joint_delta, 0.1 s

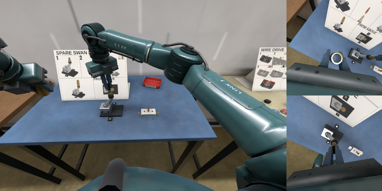R joints 96 -5 -81 52 -90 101 26, 530 54 177, 0 0 -100, 52 -85 0, 9. L joints 79 58 -54 120 -111 100 58, 480 266 229, 54 5 -84, 9 -100 0, 26. Torso joints 397. Base. Head -13 41. Camera 112 -18 454, 74 -17 -65, -22 -98 0

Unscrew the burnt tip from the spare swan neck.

R502499496499501502220491 L501499500500500501500474 B500500500 E501499
